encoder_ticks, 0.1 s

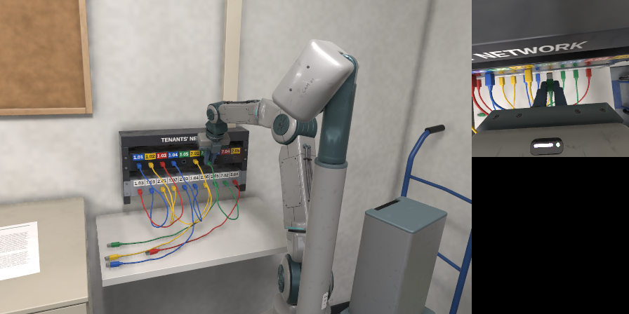R joints 35 24 35 80 -22 56 19, 665 -129 232, 41 -12 -91, -29 -96 0, 13. Torso joints 373. Base. Camera -416 627 660, 74 -61 -30, -62 -78 5
2449,2325,2442,2953,1803,2689,2266,13,373,0,0,2048

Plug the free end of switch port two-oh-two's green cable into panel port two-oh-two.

2442,2333,2440,2943,1798,2692,2269,0,373,0,0,2048
